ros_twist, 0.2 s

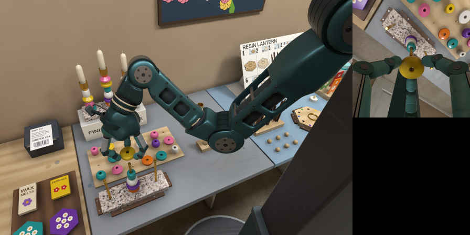R 121 410 229, 0 -1 -100, 55 -84 1, 40, tips 0 -27 152, 25 14 152, -25 15 152. Base. Camera -283 315 730, 73 -7 -68, -7 -100 3

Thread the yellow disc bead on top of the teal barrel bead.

twist: {linear: {x: -0.002, y: 0.003, z: -0.103}, angular: {x: 0.00, y: 0.00, z: 0.00}}
gripper: {position: 0.025}
thumb: {thumb_x: 0.000, thumb_y: 0.000, thumb_z: 0.000}
index: {index_x: 0.000, index_y: 0.000, index_z: 0.000}
middle: {middle_x: 0.000, middle_y: 0.000, middle_z: 0.000}
cmd_vel: {linear: {x: 0.000, y: 0.000}, angular: {z: 0.00}}
